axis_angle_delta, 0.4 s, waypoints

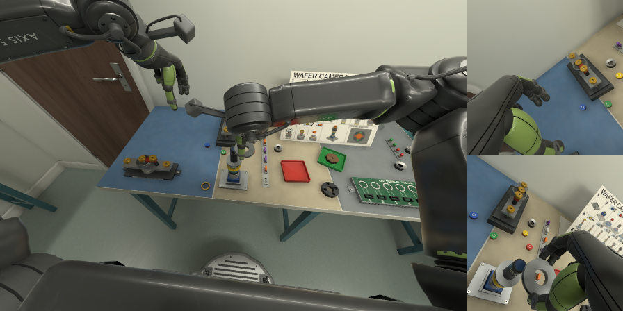R 408 7 212, 1 1 -100, 98 -17 1, 51, tips 15 11 124, 24 78 125, 6 76 125, -10 42 56, -22 42 51. L 482 200 313, 0 0 -100, -100 1 0, 63, tips 15 -7 125, 24 -85 126, 6 -86 126, -10 -41 66, -22 -39 60. Base. Head 6 50. Camera 99 9 544, 63 6 -77, 10 -99 0

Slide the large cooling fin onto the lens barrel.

right position: 1.2 2.8 -0.9; rotation: 0.98 -0.19 0.00 6.9; gripper: 3.6; thumb: 0.0 1.6 -0.2; index: -0.1 -0.8 -0.1; middle: 0.0 -0.8 -0.2; ring: 0.0 0.1 -0.1; little: 0.1 -0.1 0.1
left position: 0.0 0.0 0.0; rotation: 0.48 -0.22 -0.85 0.1; gripper: 6.3; thumb: 0.0 0.0 0.0; index: 0.0 0.0 0.0; middle: 0.0 0.0 0.0; ring: 0.0 0.0 0.0; little: 0.0 0.0 0.0
base: 0.0 0.0 0.0
